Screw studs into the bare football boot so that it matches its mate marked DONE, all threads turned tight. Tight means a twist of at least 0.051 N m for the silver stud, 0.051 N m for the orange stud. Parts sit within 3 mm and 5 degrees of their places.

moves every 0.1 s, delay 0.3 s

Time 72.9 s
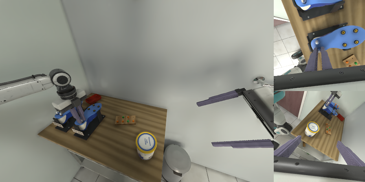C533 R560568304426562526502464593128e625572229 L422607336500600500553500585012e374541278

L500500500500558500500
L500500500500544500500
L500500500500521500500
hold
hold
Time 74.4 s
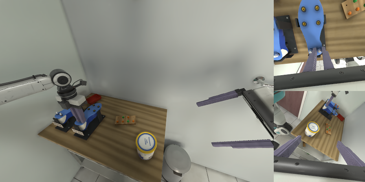C533 R560569304426562526502464593128e625572229 L422608336500600500596500473018e374541278

L500500500500446500500
L500499500500444500500
L500500500500443500500
L500501500500443500500
L500500500500444500500
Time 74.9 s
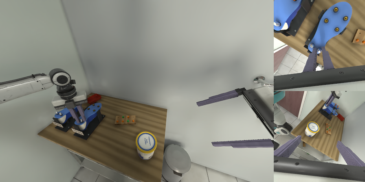C533 R560568304426562526502464593128e625572229 L422607336500600500586500551018e374540278

L500500500500444501500e500498501
L500500500500447501500
L501500500500467500500
hold
hold
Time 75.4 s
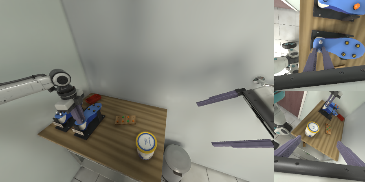C533 R560569304426562526502464593128e625572229 L422608336500600500495500600018e374541278

L499500500500500500500
L499500500500500500491
L500500500
hold
hold
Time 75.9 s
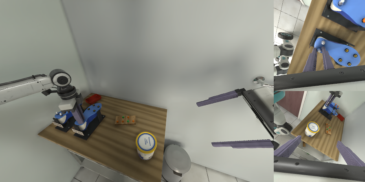C533 R560569304426562526502464593128e625572229 L422608336500600500476500597018e374541278

hold
hold
L500500500500503500497
L500500500500519500497
L500500500500537500497
L500500500500546500505
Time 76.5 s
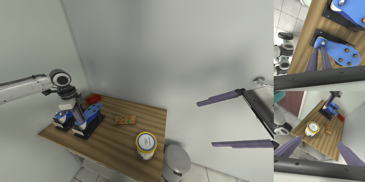C533 R560569304426562526502464593128e625572229 L422608336500600500476500597012e374541278

L500500499500548500500
L500500499500549500500e499498500
L500500499500549500500
L500500499500544500500
L499500500500537500500
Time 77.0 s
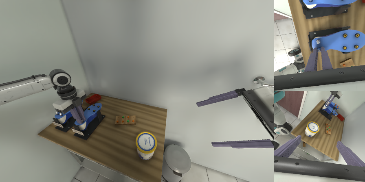C533 R560569304426562526502464593128e625572229 L422608336500600500540500592014e374541278

L499500500500529500500
L500500500500522500500
L500500500500517500500
L500500500500513500500
L500500500500507500500
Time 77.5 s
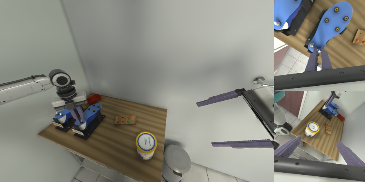C533 R560569304426562526502464593128e625572229 L422608336500600500592500538013e374541278

hold
hold
L500500500500501500510
L500500500500501500505
hold
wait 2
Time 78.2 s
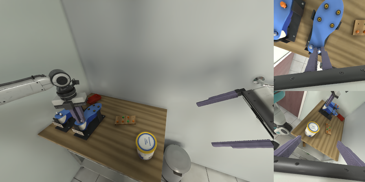C533 R560569304426562526502464593128e625572229 L422608336500600500598500521013e374541278

hold
L500494500500499500500
L500483500500498500500
Re501500500 L508479503500487500500e505492507
L521485508499470500500
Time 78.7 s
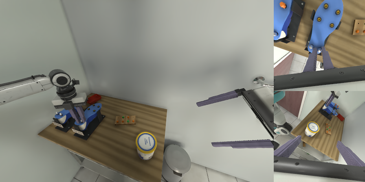C533 R560569304426562526502464593128e625572229 L422608336500600500598500520018e374541278

L528494512500459500500
L528504511500455500500
L525510509500454500500
L523512509500454500500
L522512509500454500500e514501516
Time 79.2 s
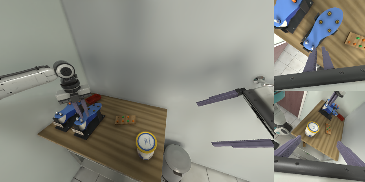C533 R560568304426562526502464593128e625572229 L429600339500600500582500557018e378538284

Re499502501 L521511508500454500500e514499514
L521511508501454500500
L521511508501454500500
L521511508500454500500
L521511509500454499500
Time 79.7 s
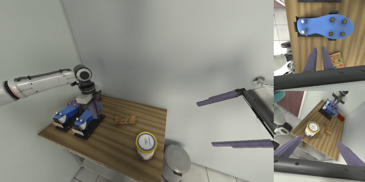C533 R560568304426562526502464593128e625572229 L442606344500600499508501600018e387540294

L522513509501454499500e518503513
L523514509501454500500e518502512
L525516509500456500500
L525518510500459500500
L521517509500468500500
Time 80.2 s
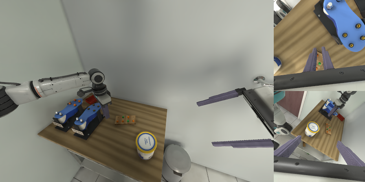C533 R560568304426562526502464593128e625572229 L454613349500600500428500569018e396542301

L514515505501482499500
L507511502501493499500
L502504501500498500500
hold
L500500500
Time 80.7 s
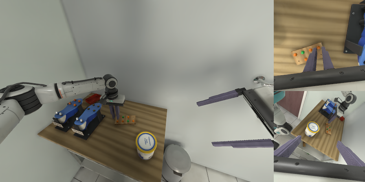C533 R560568304426562526502464593128e625572229 L466622353500600500401500511018e407547307

hold
L500503500500500500505
L500508500500499500500
L500513500
L500514500
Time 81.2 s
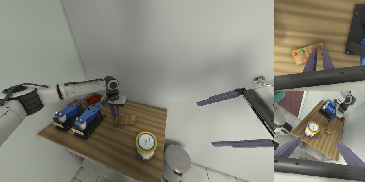C533 R560568304426562526502464593128e625572229 L466623354500600500400500509018e408547307

L501512500
L500509500
L500506500
hold
hold
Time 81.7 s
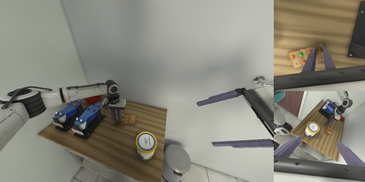C533 R560568304426562526502464593128e625572229 L467629354500600500400500508023e409550307

hold
L499500500500500500486
hold
L500500500
hold
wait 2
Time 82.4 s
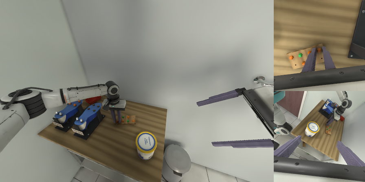C533 R560568304426562526502464593128e625572229 L466630354500600500400500508015e409551307

L500494500e500494501
L500483500
L497470501500491500500
L492459501500475500500
L485458502500463500500
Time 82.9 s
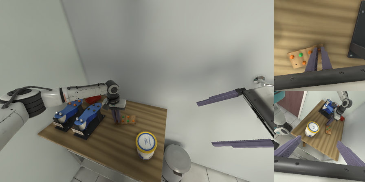C533 R560568304426562526502464593128e625572229 L467628354500600500400500509012e409550307

L479464503500458500500e486483494
L474471504500456500500
L472477505499455500500
L471482506499455500500
L470485505500455500500
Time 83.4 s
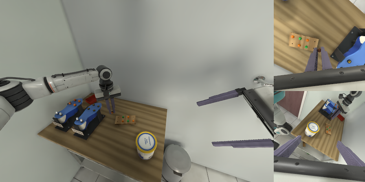C533 R560568304426562526502464593128e625572229 L459608355500600501413500451012e403541305

L469486505500455500500e486492490
L469486506500456500500
L467486506500456501500
L463487506500455501500
L463493506500459500500
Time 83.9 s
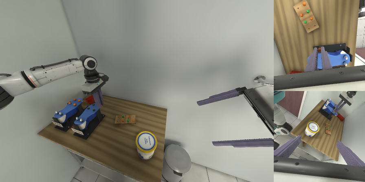C533 R560567304426562526502464593128e625571230 L442597358501600500481500402012e395536300

L464502506500465500500
L472509505500475501500
L486513503500487501500
L496511501
L499505500501499500500
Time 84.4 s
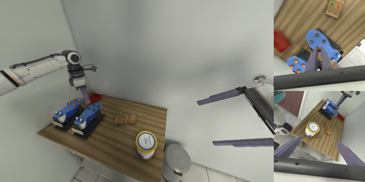C533 R560567304426562526502464593128e625571230 L422594361500600499554499416012e389536295

L500501500
hold
hold
L500506500
L500512500
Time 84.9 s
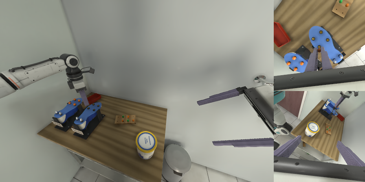C533 R560567304426562526502464593128e625571230 L420598361500600500560500420012e387537294

L500514500
L500513500
L500509500
L500506500
L500505500
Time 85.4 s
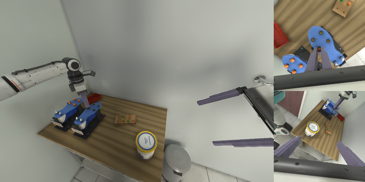C533 R560567304426562526502464593128e625571230 L420603361500600500560500420012e387539294

L499504500
L500502500
hold
hold
L500501500500519500500
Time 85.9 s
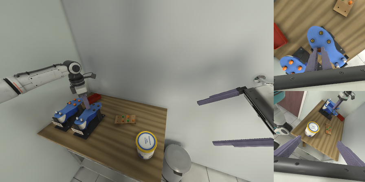C533 R560567304426562526502464593128e625571230 L420605361500600500560500420012e387540294

L500501500500540501500
L500501500500549501500
L500501500500553500500e500498501
L500501500500555500500
L500501500500555500500
L500501500500555500500
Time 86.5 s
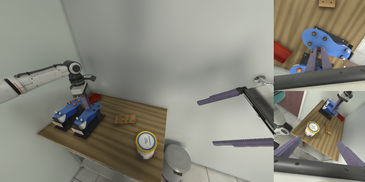C533 R560567304426562526502464593128e625572230 L420605361500600500515500401012e387541294

L500501500500554500500e500499501
L500501500500554500500
L500501501500555500500
L500501501500555500500
L500501500500555501500e500498501
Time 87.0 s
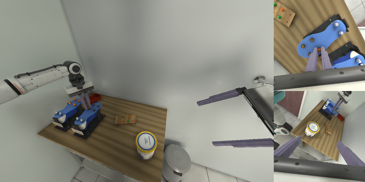C533 R560568304426562526502464593128e625572230 L420606361500600500422500438012e387541294

L500501500500555501500
L500501500500554500500
L500501500500554500500
L500501500500555500500e500499501
L500501500500555500500
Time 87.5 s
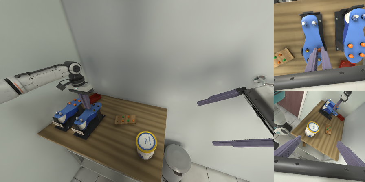C533 R560568304426562526502464593128e625572230 L420606361500600500407500538012e387540294

L500501500500555500500
L500501500500555500500
L500501500500555500500e499498500
L500501500500554500500
L500501500500554500500
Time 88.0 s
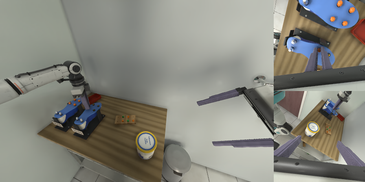C533 R560567304426562526502464593128e625572230 L420606362500600500487500599012e387541294

L500501500500555500500
L500501500500555500500
L500501500500555500500e499498500
L500501500500551500500
L500501500500531500500
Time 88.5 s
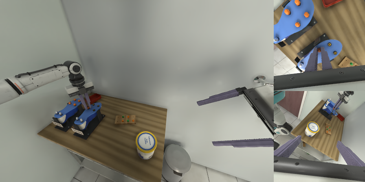C533 R560567304426562526502464593128e625572230 L420606362500600500580500560012e387541294

L500501500500510500500
hold
hold
L500501500500500500510
L500501500500500500508
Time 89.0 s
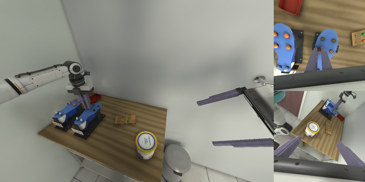C533 R560567304426562526502464593128e625572230 L420606362500600500600500495012e387540294

hold
hold
hold
hold
L500499500500489500500
L500499500500470500500
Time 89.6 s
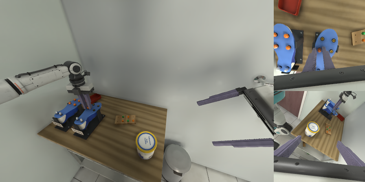C533 R560567304426562526502464593128e625572230 L420606361500600500600500494020e387540294

L500499500500456500500
L500500500500448500500e499498500
L500500500500443500500
L500499500500442500500
L500500500500443500500
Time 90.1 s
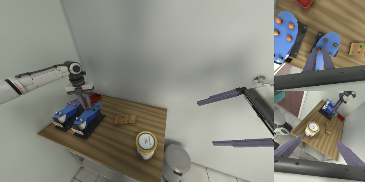C533 R560567304426562526502464593128e625572230 L420606361500600500594500534020e387541294

L500500500500443500500e499498500
L500500500500442500500
L500500500500442500500
L500500500500442500500
L500500500500442500500e500498501
